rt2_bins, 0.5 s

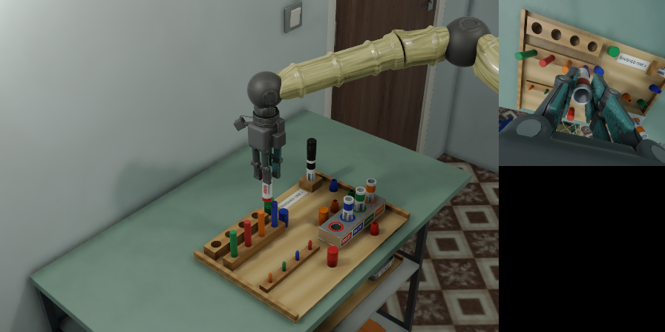R 857 -34 214, 1 0 -100, -5 -100 0, 22. Camera 42 979 1105, 54 -63 -56, -77 -64 -3

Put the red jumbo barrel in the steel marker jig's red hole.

0 54 84 109 128 128 128 215
